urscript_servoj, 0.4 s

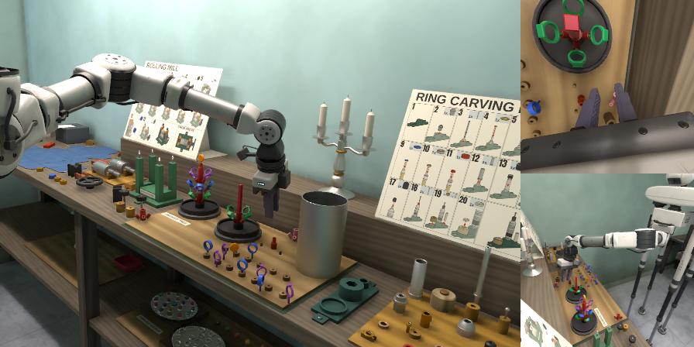R joints -25 104 105 91 91 72 13, 825 -160 88, 26 6 -96, 95 18 26, 24. Torso joints 678. Camera -34 -705 461, 80 54 -27, 58 -81 7
servoj([-0.4386, 1.8206, 1.8372, 1.5834, 1.5878, 1.2533, 0.2226])
rq_move(200)
set_torso([0.678])

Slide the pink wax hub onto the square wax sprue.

servoj([-0.4486, 1.8224, 1.8427, 1.6086, 1.6259, 1.2054, 0.7150])
